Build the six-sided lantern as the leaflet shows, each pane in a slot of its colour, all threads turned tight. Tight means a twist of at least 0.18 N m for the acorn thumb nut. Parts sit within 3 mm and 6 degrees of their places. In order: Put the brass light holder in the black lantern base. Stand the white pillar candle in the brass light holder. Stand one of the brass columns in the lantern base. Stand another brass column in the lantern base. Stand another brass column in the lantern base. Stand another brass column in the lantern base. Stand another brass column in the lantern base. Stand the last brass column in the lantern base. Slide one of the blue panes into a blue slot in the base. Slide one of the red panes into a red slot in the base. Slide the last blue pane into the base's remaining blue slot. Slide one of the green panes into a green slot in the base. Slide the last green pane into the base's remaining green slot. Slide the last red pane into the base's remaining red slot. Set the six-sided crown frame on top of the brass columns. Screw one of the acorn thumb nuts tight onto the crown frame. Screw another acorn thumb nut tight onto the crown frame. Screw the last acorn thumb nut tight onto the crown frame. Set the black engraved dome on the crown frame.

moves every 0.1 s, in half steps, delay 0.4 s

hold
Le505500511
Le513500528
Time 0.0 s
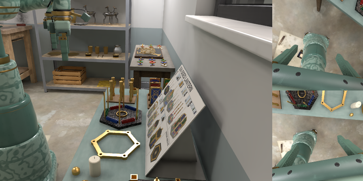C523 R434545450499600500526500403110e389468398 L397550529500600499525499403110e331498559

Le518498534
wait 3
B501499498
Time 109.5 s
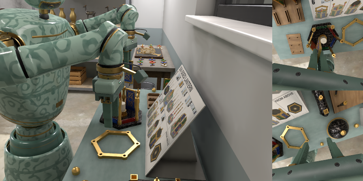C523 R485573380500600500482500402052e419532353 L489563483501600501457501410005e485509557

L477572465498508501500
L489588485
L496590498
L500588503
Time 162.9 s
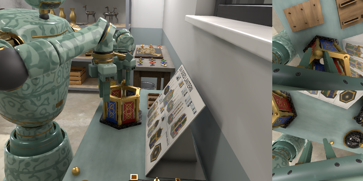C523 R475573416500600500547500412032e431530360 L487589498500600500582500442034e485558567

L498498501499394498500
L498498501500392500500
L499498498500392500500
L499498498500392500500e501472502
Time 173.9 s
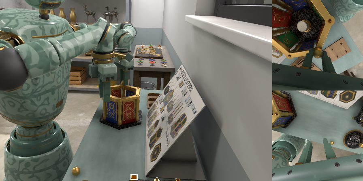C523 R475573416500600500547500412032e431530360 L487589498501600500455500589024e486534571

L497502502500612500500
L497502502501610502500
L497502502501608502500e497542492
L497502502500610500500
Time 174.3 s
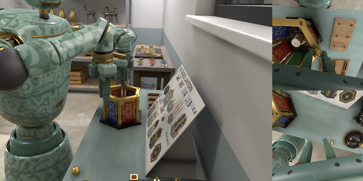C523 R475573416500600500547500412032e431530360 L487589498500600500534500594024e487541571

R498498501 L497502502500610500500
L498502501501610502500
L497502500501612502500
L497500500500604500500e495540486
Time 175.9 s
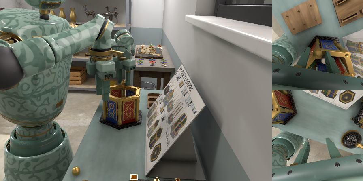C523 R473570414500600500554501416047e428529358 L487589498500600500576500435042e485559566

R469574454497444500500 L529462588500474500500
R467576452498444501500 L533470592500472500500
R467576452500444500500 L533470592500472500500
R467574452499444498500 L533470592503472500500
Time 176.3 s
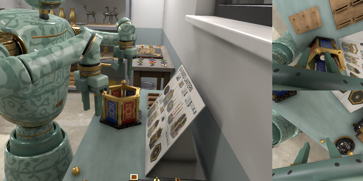C523 R466582403500600501581501441047e416540352 L489575504500600500581500441042e486546572

R468572456499446498500 L533474592503472500500
R478566469500458500500 L533490592500472500500
R488554484500476500500 L531510586500474500500
R495530494499488498500 L522532563502480499500
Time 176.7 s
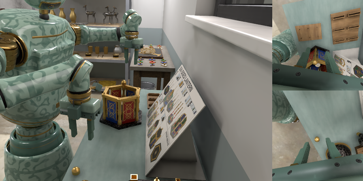C523 R459599392499600501598501480047e402548348 L496568523500600499591499458042e477540589

L510544535502486499500
L502530513502492499500
L502510503
R500500500
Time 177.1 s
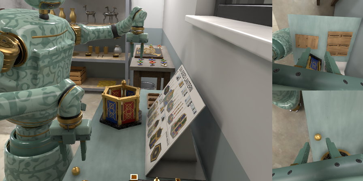C523 R454613385500600501599500510047e393550348 L503566543500600499598500478042e467539600

hold
hold
hold
R501524502498500501500
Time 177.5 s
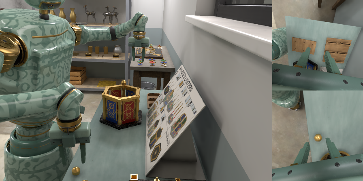C523 R454614385500600500599500512047e392550348 L505572548500600500599500485042e464542603

R501548502
R501552502
R500538500
R498520501
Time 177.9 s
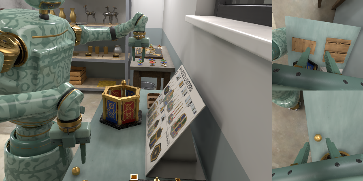C523 R454615385500600500599500512047e393550348 L505572547500600500599500485042e464542603

hold
R500500500
hold
R500498500500500500474
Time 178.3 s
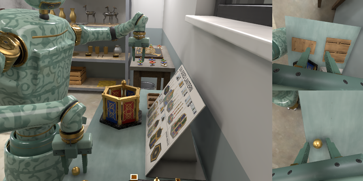C523 R455625385500600500599500512047e394555349 L505572547500600500599500485042e464542602

hold
hold
hold
R498494501
R500470503500494500494
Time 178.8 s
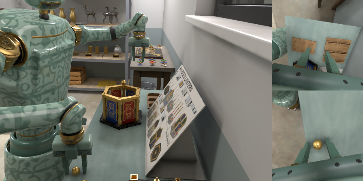C523 R455625385500600500599500512029e394555349 L505572547500600500599500485042e464542602

R503444508500484500500
R512428523500466500500
R524422539500452500500
R529424550501444502500 L498500501
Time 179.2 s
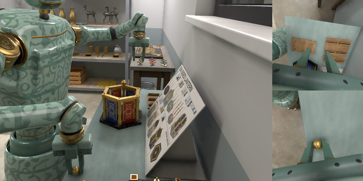C523 R455624385500600500599500513025e394555349 L505572547500600500599500485042e464542602

R532426554501442502500
R536436560500440500500
R540448568500440500500
R544460574500442500500
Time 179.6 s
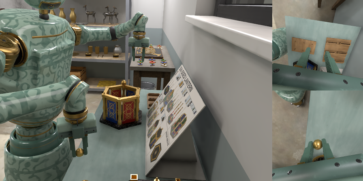C523 R458608392500600500592500540025e398553349 L505572547500600500599500485042e464542602

R547468577500442500500
R547470577500442500500
R545470579502442499500
R545470579502442499500
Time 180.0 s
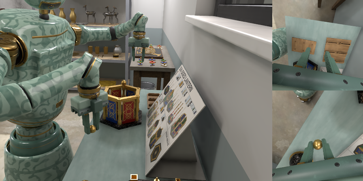C523 R467596405500600500564500576025e415553353 L505572547500600500599500485042e464542603

R547470577502442499500
R546470580500442500500
R545470579500442500500
R545470579502442499500e555478571
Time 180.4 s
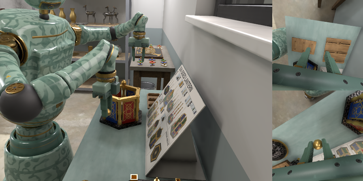C523 R477589422499600500525500597025e435552364 L505572548500600500599500485042e464542603

R547470577502442499500e548474572
R547468577502440499500e545472576
R545472579502440499500e541478579
R545492576502442499500e533494582
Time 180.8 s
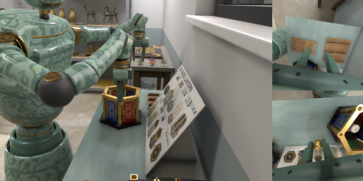C523 R487583439498600500481500598025e450550379 L505572548500600500599500485042e464542603

R542512571500446497500e523512579
R529536550500462497500e511534559
R517550527502478499500
R507536510502490499500
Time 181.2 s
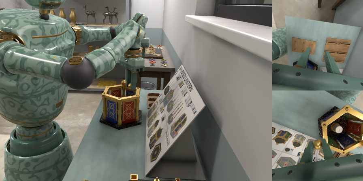C523 R498577456498600500440499580025e460543396 L505572548500600500599500485042e464542603

R501514502
hold
hold
R498506497
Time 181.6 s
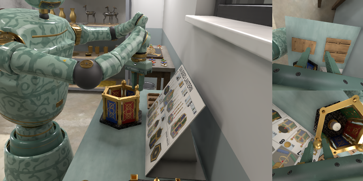C523 R503585466498600500421499561025e463549410 L505572548500600500599500485042e464542603

R498512497502500499500
R499514498
R497512500
R498510501
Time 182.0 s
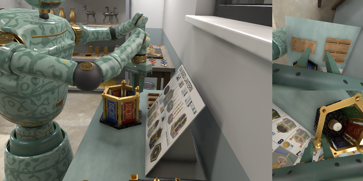C523 R504586466499600500421499561025e463551410 L505572548500600500599500485042e464542603

R500510500
hold
hold
hold
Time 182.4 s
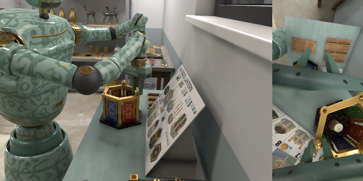C523 R503589466500600501421499561025e462554409 L505572548500600500599500485042e464542603

R499502498500548500500
R499502498500596500500
R499502498498614501500
R499502498498614501500
R499502498498614501500
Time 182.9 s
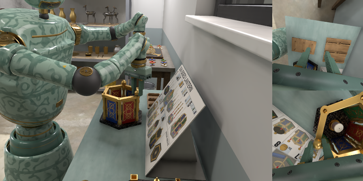C523 R503590466500600501421499561025e462554410 L505572548500600500599500485042e464542603

R499502498498614501500e504470495
R499502498500618500500
R499502498500614500500
R499502498498614501500
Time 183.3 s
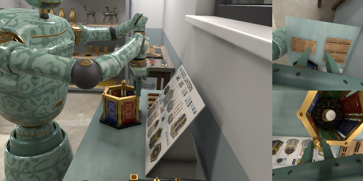C523 R503590466500600500487500599025e463547407 L505572548500600500599500485042e464542603

R499502498498616501500
R497502500498616501500
R497502500498616501500
R497502500498614501500
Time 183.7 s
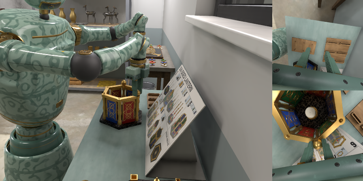C523 R503590466500600500567500574025e464540406 L505572548500600500599500485042e464542603

R497502500500616503500
R497502500501614502500
R497502500500614500500
R497502500498614501500
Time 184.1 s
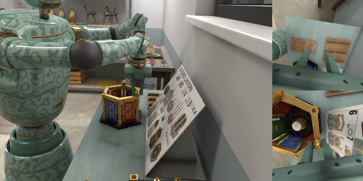C523 R504590466500600500600500497025e464532406 L505572548500600500599500485042e464542603

R496502501498614501500
R496502501500616500500
R496502501500614500500
R496502501500614503500
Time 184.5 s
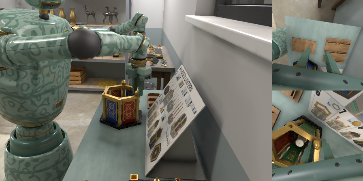C523 R504590466499600500562500421025e463524408 L505572548500600500599500485042e464542603

R496502501501614502500
R496502501500612500500e495474516
R496502501498606501500
R496502501498568501500
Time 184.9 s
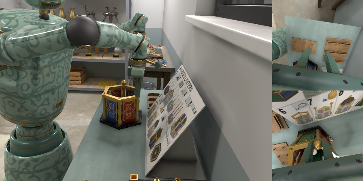C523 R504590466499600500480500402025e462516410 L505572547500600500599500485042e464542603

hold
hold
hold
R497502502500498500510
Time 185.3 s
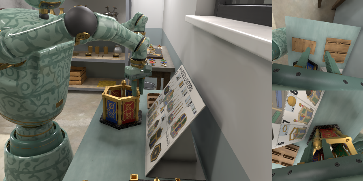C523 R504590466499600501414500449025e460509414 L505572548500600500599499485042e464542603

R497502502500498500509
hold
hold
hold
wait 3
